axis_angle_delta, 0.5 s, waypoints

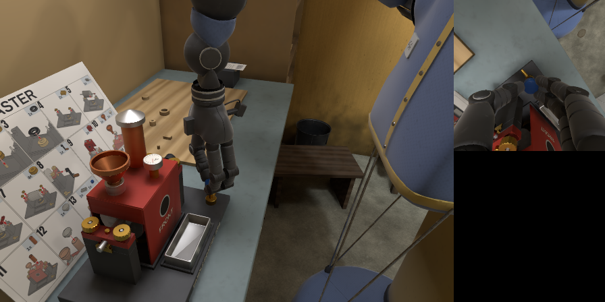R 535 161 881, -2 1 -100, -68 74 3, 17, tips 0 -20 176, 15 20 178, -15 19 178. Camera 420 673 1293, 13 -83 -55, -98 -18 3

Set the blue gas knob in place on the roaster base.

position: 0.0 0.0 -0.8; rotation: 0.98 -0.01 0.18 0.3; gripper: 0.2; thumb: 0.0 2.3 -1.1; index: 0.0 -1.9 -0.7; middle: 0.0 -1.8 -0.7
